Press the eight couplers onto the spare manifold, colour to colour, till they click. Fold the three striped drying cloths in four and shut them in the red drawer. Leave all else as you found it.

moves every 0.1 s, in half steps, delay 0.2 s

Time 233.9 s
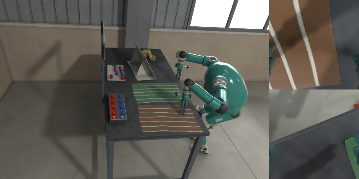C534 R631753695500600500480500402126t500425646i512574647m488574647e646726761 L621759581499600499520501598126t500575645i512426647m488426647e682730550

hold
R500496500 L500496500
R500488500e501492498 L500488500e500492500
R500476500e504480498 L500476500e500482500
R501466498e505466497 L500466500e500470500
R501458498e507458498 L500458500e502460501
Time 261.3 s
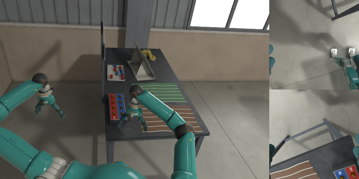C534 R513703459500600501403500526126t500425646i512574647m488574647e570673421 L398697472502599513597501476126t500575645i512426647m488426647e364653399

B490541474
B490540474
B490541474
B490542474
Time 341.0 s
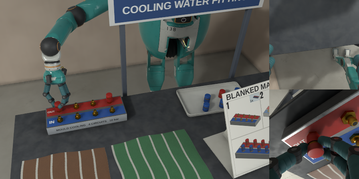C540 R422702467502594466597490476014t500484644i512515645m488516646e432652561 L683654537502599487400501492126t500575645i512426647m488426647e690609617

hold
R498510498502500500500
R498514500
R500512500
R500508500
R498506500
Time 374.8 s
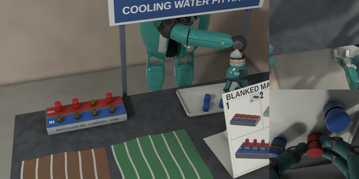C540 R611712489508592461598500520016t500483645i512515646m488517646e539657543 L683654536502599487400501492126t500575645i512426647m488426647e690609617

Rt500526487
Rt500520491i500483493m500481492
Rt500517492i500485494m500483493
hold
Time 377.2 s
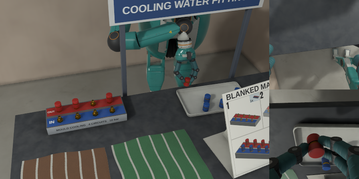C540 R554703511510593465595500530014t500484644i512514646m488517646e477670538 L683654536502599487400501492126t500575645i512426647m488426647e690609617

R422500524504496502500t500517493i500486495m500482493
R422500524504498502500
R424500524506500502500i500486494
R426500526508504503500
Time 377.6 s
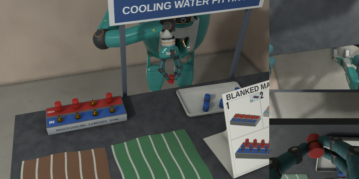C540 R537703516511594468595500532015t500484645i512514646m488517646e460670544 L683654536502599487400501492126t500575645i512426647m488426647e690609617

R426498526510508503500
R424496526512510503500
R424496526512510505500
R426496526512508505500
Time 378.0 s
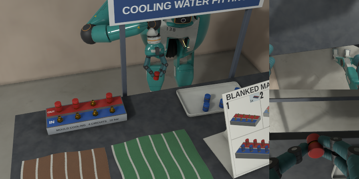C540 R521703522508596474596500527015t500484645i512514646m488517646e446667552 L683654536502599487400501492126t500575645i512426647m488426647e690609617

R426496522512508503500
R423496510508506503500
R422494500504504502500
R423492490
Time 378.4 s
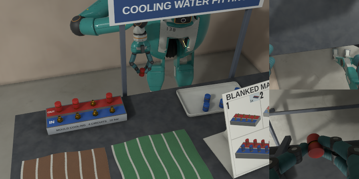C540 R504702527504598481598500522015t500484645i512514646m488517646e433661563 L683654536502599487400501492126t500575645i512426647m488426647e690609617

R423492484
R421492480
R421492480
R421492480
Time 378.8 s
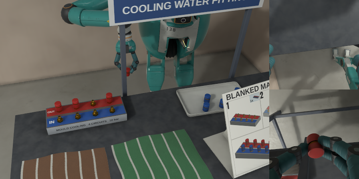C540 R487701524504598481598500521015t500484645i512514646m488517646e423651575 L683654536502599487400501492126t500575645i512426647m488426647e690609617

R423492480
R426492474
R430490467498500500500
R437488459496498500500
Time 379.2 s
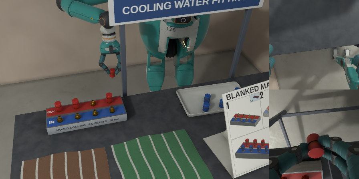C540 R470699519504598481598500521015t500484645i512514646m488517646e418641585 L683654536502599487400501492126t500575645i512426647m488426647e690609617

R442484451492496499500
R446484444490496497500
R450484442492498497500
R467484439494498496500
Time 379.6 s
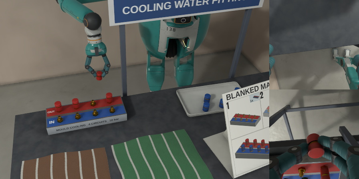C540 R457696509505597477597500523015t500484645i512514646m488517646e417639587 L683654536502599487400501492126t500575645i512426647m488426647e690609617

R483486434496498494500
R501490430499500490500t500519491i500486494m500480491
R516490425501500488500t500518493i500487495m500481492
R520492423503500488500
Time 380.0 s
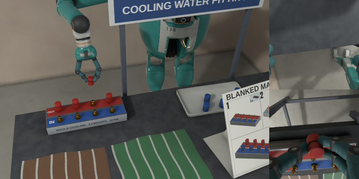C540 R453693494511596475597495524015t500484645i512514646m488517646e420645579 L683654536502599487400501492126t500575645i512426647m488426647e690609617

R518496425503500490500m500482492
R511500441t500520491i500486494m500481491
R501502456t500519492i500487495m500481492
R498502478t500518492m500482492
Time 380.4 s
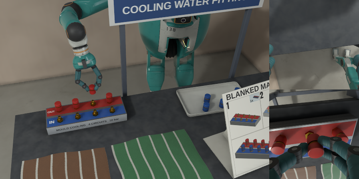C540 R456692479518596477596488524015t500483645i512514646m488517646e429650564 L683654536502599487400501492126t500575645i512426647m488426647e690609617

hold
R500500500
hold
hold
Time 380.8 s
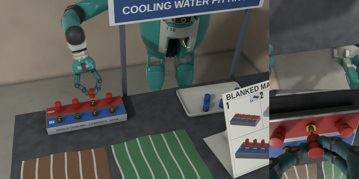C540 R456692476517596476596489524015t500483645i512514646m488517646e431651562 L683654536502599487400501492126t500575645i512426647m488426647e690609617

R500504500
R498510500
R498514500
R500516500
R500516500500500502500
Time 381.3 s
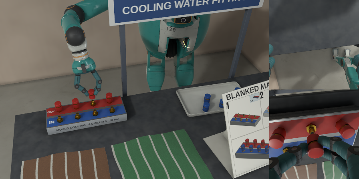C540 R456694476517596476596489524015t500483645i512514646m488517646e431651562 L683654536502599487400501492126t500575645i512426647m488426647e690609617

R500512500
hold
hold
hold
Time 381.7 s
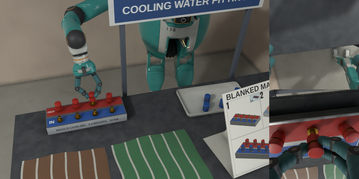C540 R456697476516596476596489524015t500483645i512514646m488517646e431652562 L683654536502599487400501492126t500575645i512426647m488426647e690609617

R500502500
R500504500
R500508500
R500508500
R500508500
R500508500
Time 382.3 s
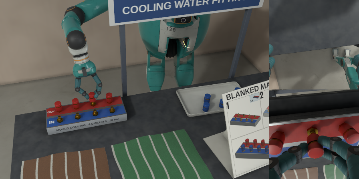C540 R456698476516596476596489524015t500483645i512514646m488517646e431653562 L683654536502599487400501492126t500575645i512426647m488426647e690609617

R500508500
R500508500
R500508500
R500508500
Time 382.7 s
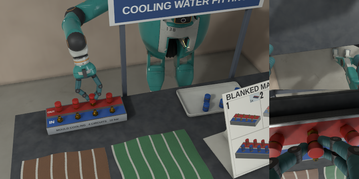C540 R456699476516596476596489524015t500483645i512514646m488517646e431654562 L683654536502599487400501492126t500575645i512426647m488426647e690609617

R500506500
hold
hold
hold
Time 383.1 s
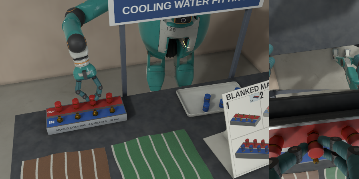C540 R456701476516596476597489524015t500483645i512514646m488517646e431654562 L683654536502599487400501492126t500575645i512426647m488426647e690609617

R500502500
R500508500
R500514500
R500514500
R500518500t500521490i500486494m500480491
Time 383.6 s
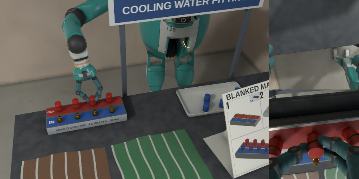C540 R456702476516596476596489524015t500483645i512514646m488517646e431655563 L683654536502599487400501492126t500575645i512426647m488426647e690609617

R500520498t500524489i500483493m500477490
R500522498t500526487i500481492m500475489
R500522500
R500524500t500526486i500479491m500478491
hold
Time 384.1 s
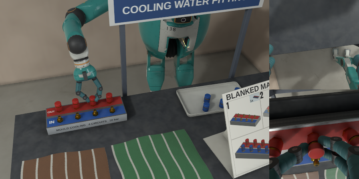C540 R456703476517595475596490524014t500485644i512514646m488517646e431655563 L683654537502599487400501492126t500575645i512426647m488426647e690609617

R500526498
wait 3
R500506498502500500500
R500508498
R502506498
R502500500
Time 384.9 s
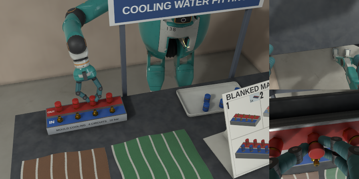C540 R456702476517596476596489524014t500485644i512515646m488517646e431655563 L683654536502599487400501492126t500575645i512426647m488426647e690609617

R500498498
R500496498
Rt500523488i500481492m500480492
Rt500526486i500479490m500478490
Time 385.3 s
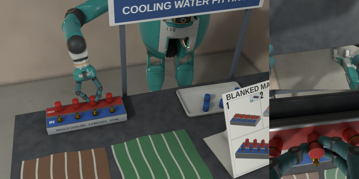C540 R456702476517596476596489524014t500485644i512514646m488517646e431655563 L683653536502599487400501492126t500575645i512426647m488426647e690609617

hold
hold
hold
hold
hold
R500500500500500500500
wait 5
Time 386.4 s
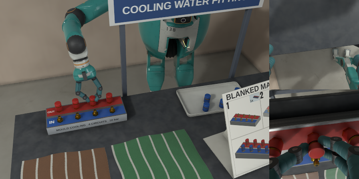C540 R456702476517596476596489524016t500484645i512515646m488518646e431655563 L683653536502599487400501492126t500575645i512426647m488426647e690609617

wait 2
Rt500519491i500485494m500484494
Rt500506498i500495499m500495499
Rt500499500i500501500m500501500
Rt500498500i500502500m500502500
Rt500497500i500504500m500503500
Rt500496500i500505500m500504500
Rt500491500i500511500m500508500
Ri500511500m500505500
Ri500506500
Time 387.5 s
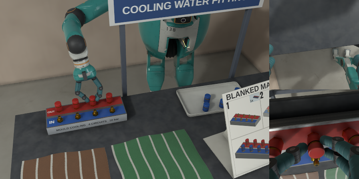C540 R456702476517596476596489524024t500480645i512519646m488522647e431655563 L683654536502599487400501492126t500575645i512426647m488426647e690609617

hold
Rt500499501
hold
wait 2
R500482504
